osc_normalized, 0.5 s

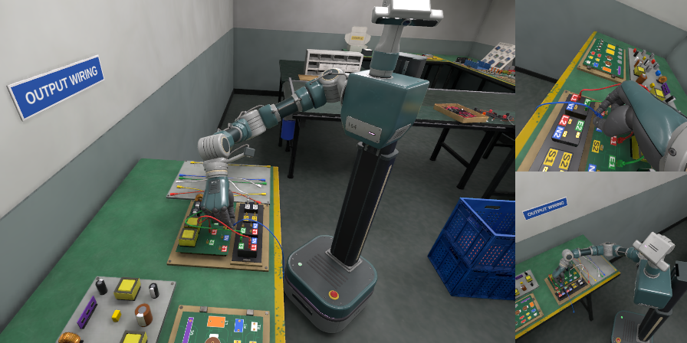R 626 -10 884, -19 27 -94, 74 67 5, 0, tips 14 37 124, 16 57 125, 6 45 63, -10 42 56, -22 42 51. Base. Camera 942 457 1425, -55 -64 -54, -78 62 5

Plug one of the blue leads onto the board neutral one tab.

[0.045, -0.058, -0.095, 0.017, 0.024, 0.001, 1.00, 0.000, 0.000, 0.000, 0.000, 0.000, 0.000, 0.000, 0.000, 0.000, 0.000, 0.000, 0.000, 0.000, 0.000, 0.000, 0.000, 0.000, 0.000]
